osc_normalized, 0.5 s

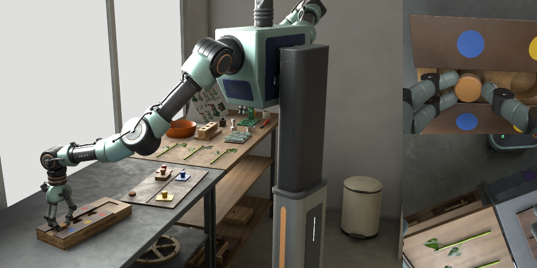R 366 -365 294, 0 0 -100, 0 100 0, 126, tips 0 -75 146, 12 74 147, -12 74 147. L 451 581 56, 0 0 -100, 14 -99 0, 23, tips 0 20 145, 12 -20 147, -12 -20 146. Base. Camera -871 1300 770, 66 -70 -27, -73 -68 -2

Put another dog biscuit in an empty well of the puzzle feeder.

[0.000, 0.000, 0.000, 0.000, 0.000, 0.000, -1.00, 0.000, 0.000, 0.000, 0.000, 0.000, 0.000, 0.000, 0.000, 0.000, -0.002, 0.000, -0.003, 0.000, 0.000, 0.000, 0.51, 0.000, 0.046, 0.006, 0.000, -0.041, 0.004, 0.000, -0.041, 0.005, 0.000, 0.000, 0.000]
